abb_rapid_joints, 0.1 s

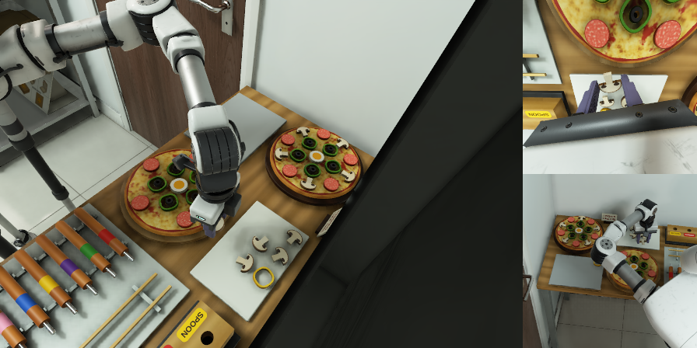R joints -16 104 94 97 77 84 -48, 687 -282 76, 0 0 -100, 51 86 0, 40. Torso joints 564. Base. Camera 669 -612 674, 17 59 -79, 98 -14 11
MoveAbsJ [-16.3,103.9,94.5,96.7,76.5,84.0,-48.4], vmax, fine, tool0;
g_MoveTo 39.9;
Set_torso [563.5];
Set_base [0.0,0.0,0.0];

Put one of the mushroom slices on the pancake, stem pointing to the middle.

MoveAbsJ [-22.9,103.5,93.4,102.6,77.0,84.1,-37.8], vmax, fine, tool0;
g_MoveTo 39.5;
Set_base [0.1,0.0,0.0];
